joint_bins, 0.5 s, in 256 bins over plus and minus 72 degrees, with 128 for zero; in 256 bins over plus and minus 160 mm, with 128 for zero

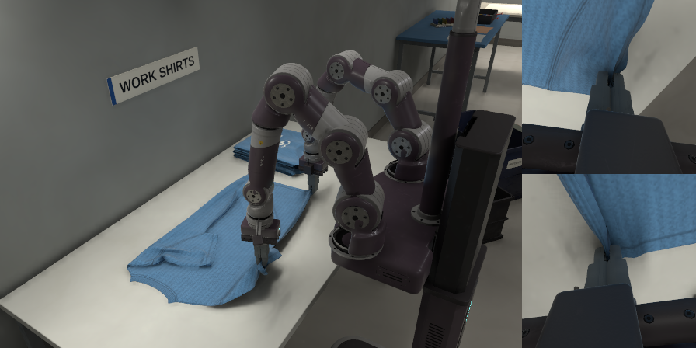R joints 9 29 36 98 0 19 -99, 400 -244 37, -3 0 -100, 100 0 -3, 4. L joints 15 16 19 135 -1 10 -85, 295 251 112, 0 0 -100, -94 -33 0, 5. Torso joints 712. Base. Camera -231 988 904, 50 -71 -50, -83 -56 -4

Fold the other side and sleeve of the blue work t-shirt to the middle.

127 131 123 123 127 140 130 16 124 128 119 111 130 154 117 16 129 128 128 128
